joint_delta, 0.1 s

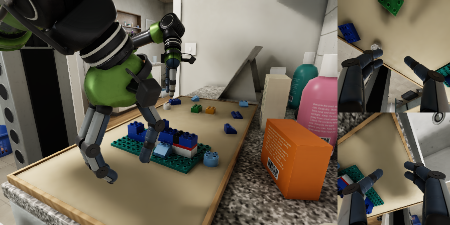R joints 14 22 75 40 -91 100, 616 -280 95, 1 0 -100, -36 -93 0, 43, tips 0 -31 145, 12 29 147, -12 30 146. L joints 2 -6 113 33 -88 124, 442 180 101, -6 2 -100, 53 -85 -5, 43, tips 0 31 145, 12 -30 147, -12 -30 146. Torso joints 803. Base. Camera 793 -476 251, -46 84 -30, 88 48 0

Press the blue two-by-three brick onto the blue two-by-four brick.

R500501499499501500501t500500500i500500500m500500500 L630445532508517445501t500500500i500500500m500500501 B500500500
